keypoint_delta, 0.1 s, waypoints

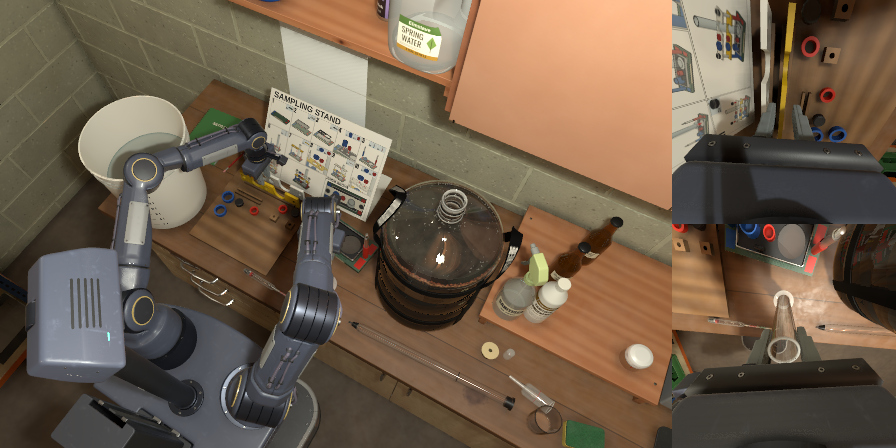R -62 1217 553, 0 100 -1, 95 0 -32, 37. L -262 1345 876, 0 100 0, -50 0 -87, 23. Base. Camera 1448, -2 89 46, 100 2 0

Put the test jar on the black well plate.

R499460509511500499493500505 L499500500 B500500499
